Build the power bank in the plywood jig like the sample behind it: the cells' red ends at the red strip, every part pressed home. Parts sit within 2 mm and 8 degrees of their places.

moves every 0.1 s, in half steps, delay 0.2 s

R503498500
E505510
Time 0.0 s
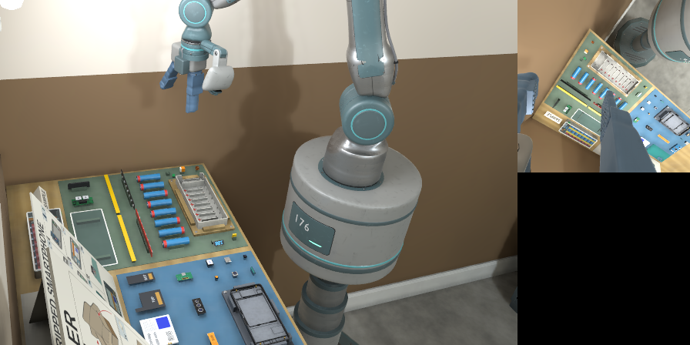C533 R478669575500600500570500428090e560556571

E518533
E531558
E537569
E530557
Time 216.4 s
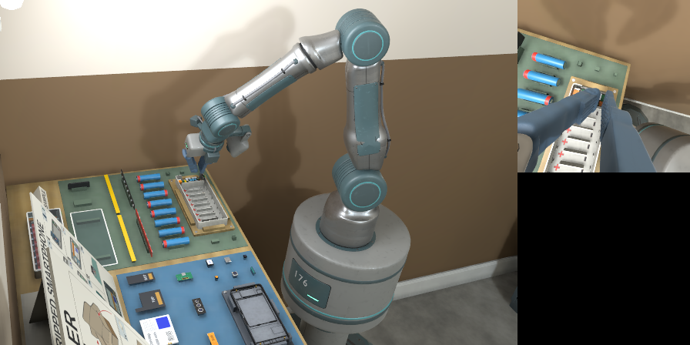C533 R486723591482588543592500538008e573609573

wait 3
R510514513507498503500
R516528524513498505500
R514526519510500506500
R506514507503500503500
R504506502
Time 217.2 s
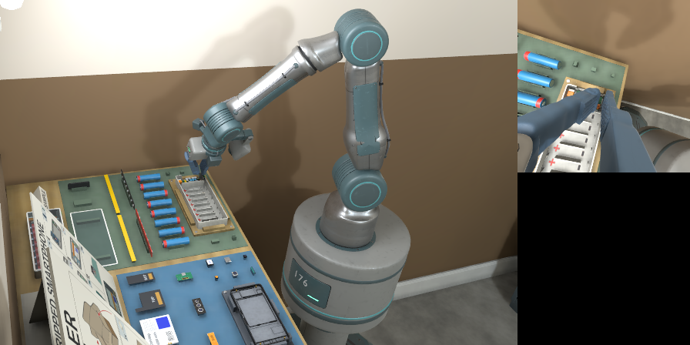C533 R488727594480585548592500539008e572609573

hold
hold
R503510503
R503514503
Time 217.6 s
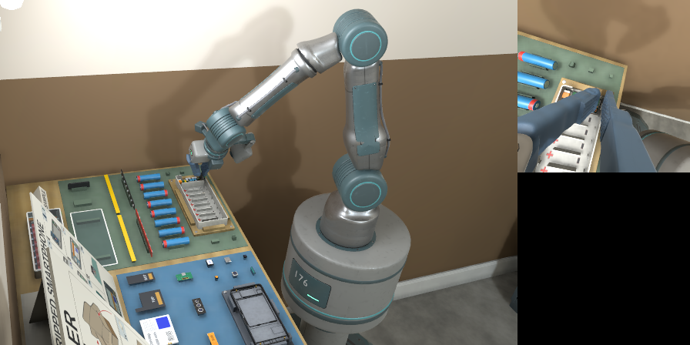C533 R488727594479585548592501539008e572609573

R503516503
hold
hold
R504504502
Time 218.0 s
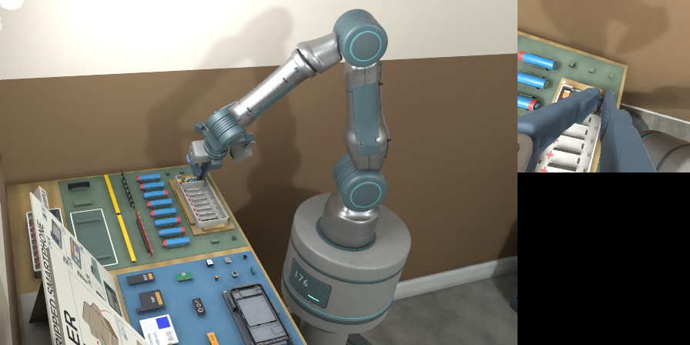C533 R488727594479585548592501539008e572609573

R504492500
R504480500
R500472500500504500540
R487478495496520498540
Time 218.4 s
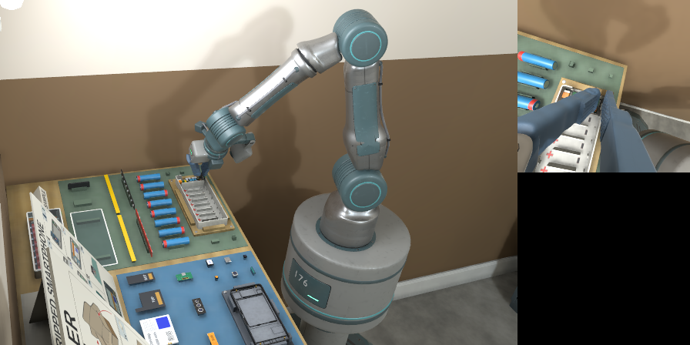C533 R488727594479585548592501539008e572609573

R468490487491540496540
R451494481485562495540
R441494479481576495517
R436494475478580499500
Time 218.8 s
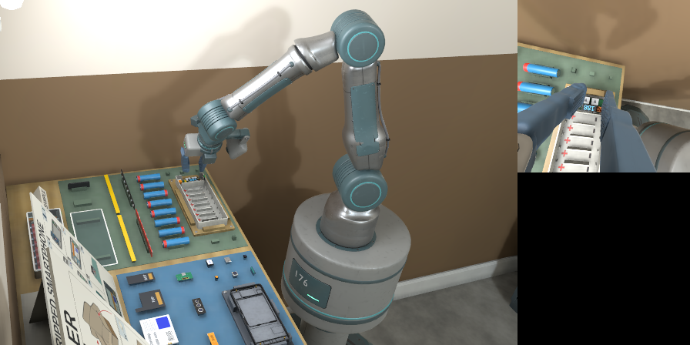C533 R483723592491588547598500519048e563612572

R435492474478580503500
R434492472479580506500
R431494471480580509500
R429494472481580512500
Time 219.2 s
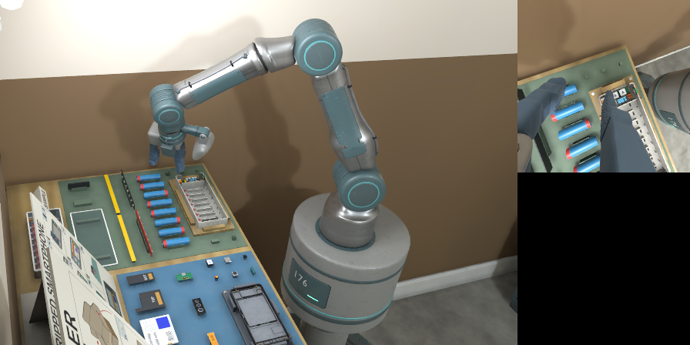C533 R471722588514593533594498467059e547619573

R428494473483580515500
R428494473486580517500
R427494474487580518500
R425494474489582521500
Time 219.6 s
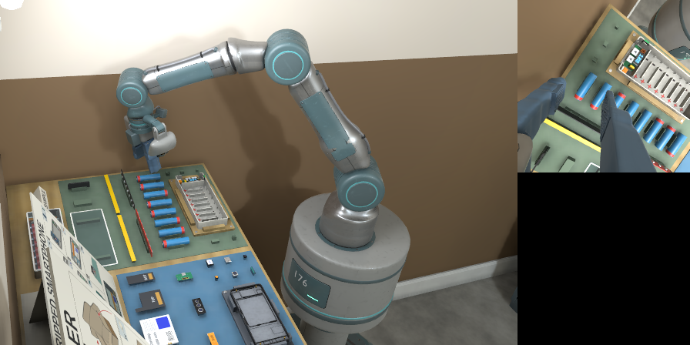C533 R453721581519598507552496415059e530629577

R424496476494582523500
R423496476498580524500
R422496476501580524500
R423496480505582524500
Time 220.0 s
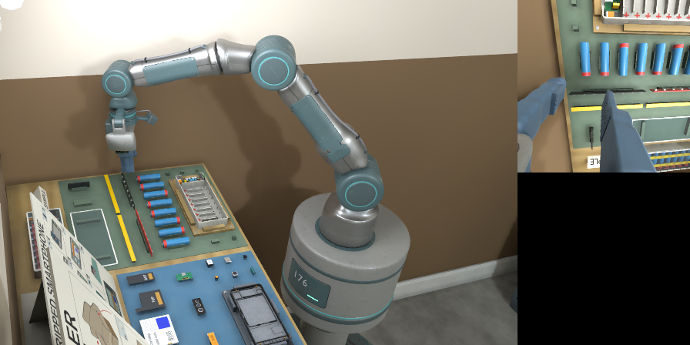C533 R438721576507600494502493400059e526633578

R424496480507582523500
R423496481511580524500
R426498483513578520500
R440498485512566516500
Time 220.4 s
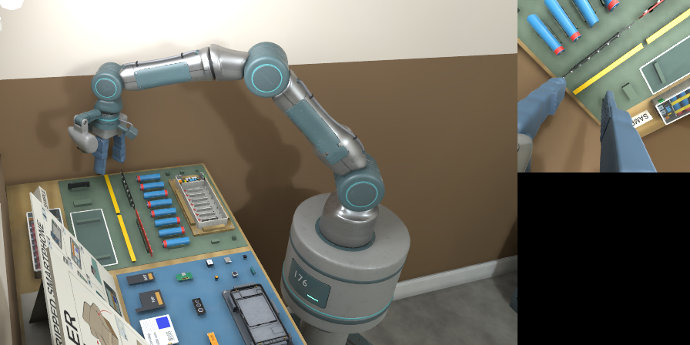C533 R421721571488599498445492417059e522637575

R455496489511550512500
R471494493509534508500
R481496497508524506500
R492498499
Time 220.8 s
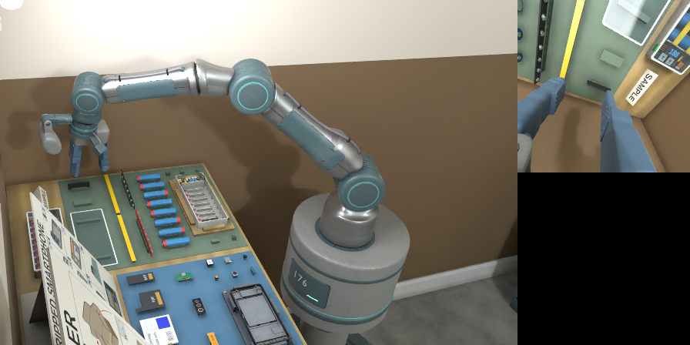C533 R406721568481597516411490455059e513648567

R499496497
hold
R504498501500500500500
R504498501
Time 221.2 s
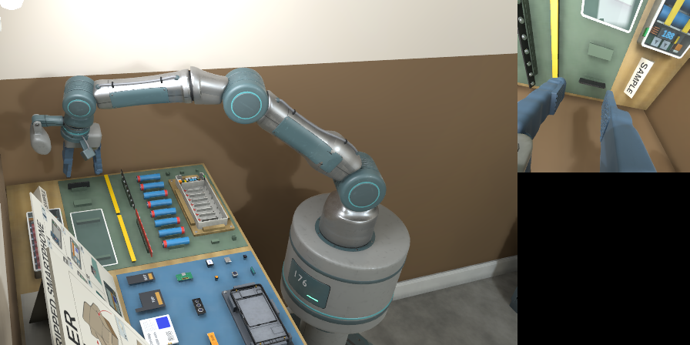C533 R404721567480596520408489461059e512650566

hold
hold
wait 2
R491520507
R481544516
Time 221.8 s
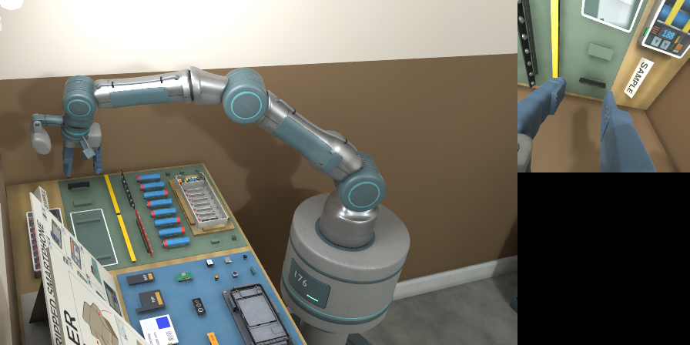C533 R404721567481596520408489461059e511650566

R485548516
R496532505
R504516500
R504510500
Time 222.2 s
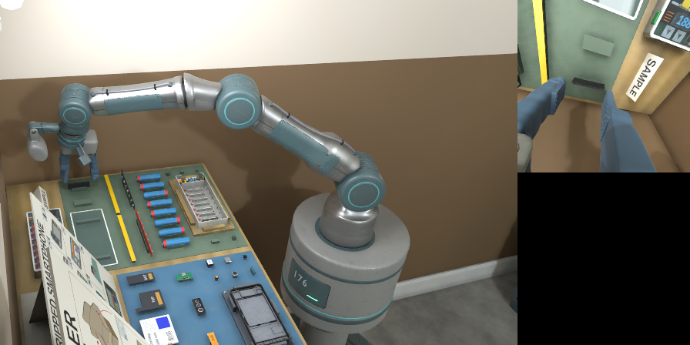C533 R401729570481596519408490461059e508655567

R502502501
R502500501
hold
R504496500500502500492
